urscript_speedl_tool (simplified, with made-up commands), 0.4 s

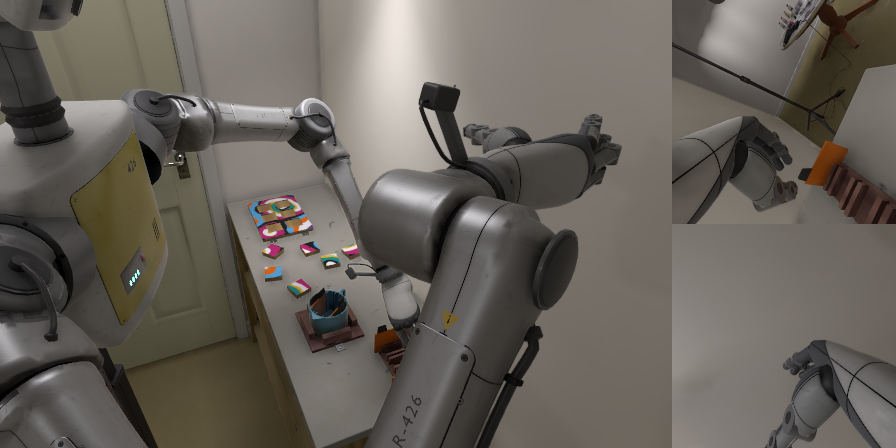R 209 183 452, 21 8 98, 98 -2 -21, 104, tips 9 -10 133, 25 112 135, 7 113 135, -11 113 131. L 159 765 669, 43 90 -3, -7 7 100, 23, tips 15 -31 134, 24 -71 135, 7 -71 135, -11 -71 131. Camera 917, -1 56 83, 100 2 0

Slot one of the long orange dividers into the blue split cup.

right: speedl(in_tool([-0.001, 0.002, -0.002, 0.00, 0.00, 0.00]), a=5)
right: rq_move(0)
right: set_thumb([0.000, 0.000, 0.000])
right: set_index([0.000, 0.000, 0.000])
right: set_middle([0.000, 0.000, 0.000])
right: set_ring([0.000, 0.000, 0.000])
left: speedl(in_tool([-0.016, -0.047, 0.057, -0.20, -0.12, -0.42]), a=5)
left: rq_move(198)
left: set_thumb([0.000, 0.000, 0.000])
left: set_index([0.000, 0.000, 0.000])
left: set_middle([0.000, 0.000, 0.000])
left: set_ring([0.000, 0.000, 0.000])
